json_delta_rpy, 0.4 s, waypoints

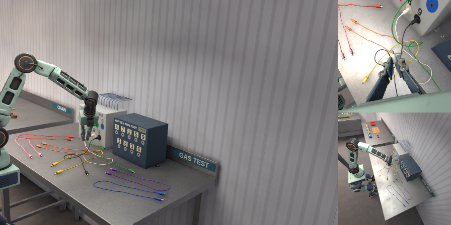R 510 -25 135, 17 41 -89, 93 -37 1, 12. Base. Camera -485 -1447 741, 75 62 -24, 65 -76 8

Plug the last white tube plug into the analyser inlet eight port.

{"arm": {"position": {"x": 40.0, "y": -74.3, "z": 36.8}, "rotation": {"roll": 2.0, "pitch": -0.7, "yaw": -42.1}, "grip": 0.00}}
